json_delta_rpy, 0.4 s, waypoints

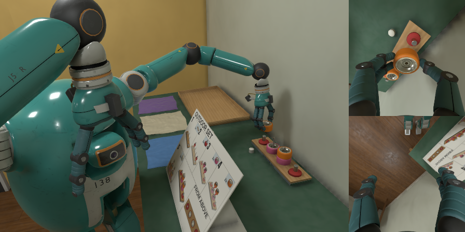R 347 -133 412, 1 0 -100, 0 100 0, 126, tips 0 -75 146, 12 74 147, -12 74 147. L 404 633 132, 18 -5 -98, 26 97 0, 49, tips 0 34 145, 12 -32 147, -12 -33 147. Base. Camera 663 -354 667, -55 72 -43, 82 57 -9

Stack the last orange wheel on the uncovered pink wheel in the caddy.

{"right": {"position": {"x": -0.2, "y": -0.2, "z": -0.1}, "rotation": {"roll": 0.1, "pitch": -0.7, "yaw": 0.0}}, "left": {"position": {"x": 39.9, "y": -24.8, "z": -7.2}, "rotation": {"roll": 0.1, "pitch": -0.1, "yaw": -0.7}, "grip": 0.27, "thumb": {"thumb_x": 0.0, "thumb_y": -8.9, "thumb_z": -1.8}, "index": {"index_x": 0.0, "index_y": 6.7, "index_z": -1.0}, "middle": {"middle_x": 0.0, "middle_y": 7.8, "middle_z": -1.1}}, "base": {"forward": -0.3, "left": 0.2, "turn_left": 0.0}}
